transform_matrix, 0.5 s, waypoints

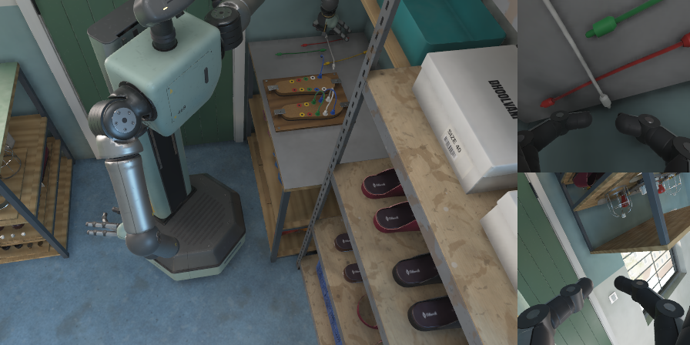R -78 -310 654, -99 9 -7, -11 -95 30, 22, tips 0 -21 145, 23 103 129, 0 19 147, -23 103 129. L 145 914 837, -7 36 -93, -96 -26 -3, 22, tips 0 21 129, 23 -102 129, 0 -19 131, -23 -103 129. Base. Camera 750 -612 2089, -28 46 -84, 82 57 4
right matrix: 0.039 -0.110 -0.993 -0.078 -0.307 -0.947 0.093 -0.310 -0.951 0.301 -0.070 0.654; gripper: 0.022; thumb: 0.000 -0.021 0.145; index: 0.023 0.103 0.129; middle: 0.000 0.019 0.147; ring: -0.023 0.103 0.129
left matrix: 0.256 -0.964 -0.069 0.145 -0.895 -0.263 0.360 0.914 -0.365 -0.031 -0.930 0.837; gripper: 0.022; thumb: 0.000 0.021 0.129; index: 0.023 -0.102 0.129; middle: 0.000 -0.019 0.131; ring: -0.023 -0.103 0.129
base: 0.000 0.000 0.000

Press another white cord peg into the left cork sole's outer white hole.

right matrix: 0.039 -0.110 -0.993 -0.078 -0.306 -0.948 0.093 -0.310 -0.951 0.300 -0.071 0.654; middle: 0.000 0.019 0.146
left matrix: 0.459 -0.881 -0.111 0.138 -0.795 -0.464 0.391 0.944 -0.396 -0.091 -0.914 0.806; index: 0.023 -0.103 0.129
